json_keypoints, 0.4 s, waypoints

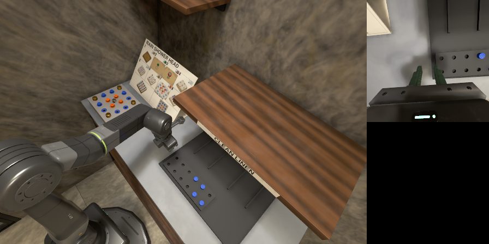R 528 -25 90, 21 -3 -98, -17 -99 0, 30. Base. Camera 216 -278 803, 52 32 -79, 63 -77 10
{"arm": {"points": [502.4, -21.2, 206.8, 531.7, -0.8, 89.6, 523.4, -49.6, 89.5]}, "base": [0.0, 0.0, 0.000]}

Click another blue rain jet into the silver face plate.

{"arm": {"points": [480.1, -183.8, 195.2, 518.0, -165.2, 80.2, 509.2, -213.9, 80.1]}}
